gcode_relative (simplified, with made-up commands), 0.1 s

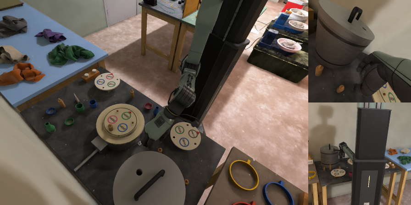R 468 222 129, 0 -1 -100, 100 -1 0, 42, tips 19 26 149, 30 87 150, 8 87 150, -13 49 80. Base. Camera 702 452 816, -41 -48 -78, -82 57 8

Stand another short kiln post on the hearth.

G91 G1 X-6.1 Y8.1 Z-12.9 A0.0 B-0.2 C0.9 S42.4
